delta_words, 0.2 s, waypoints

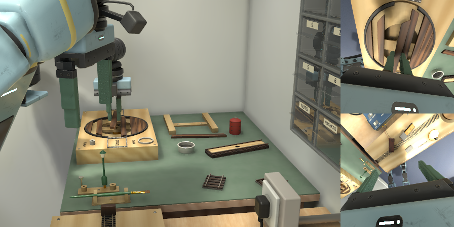R -124 198 640, 0 100 0, -25 0 -97, 110. L -177 433 1295, 1 100 0, 100 -1 4, 16. Base. Camera 1316, 0 31 95, 100 0 0

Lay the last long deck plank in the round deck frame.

R left 1 up 1 L left 19 down 12 away 10 ccw 5 close 4 B500500500
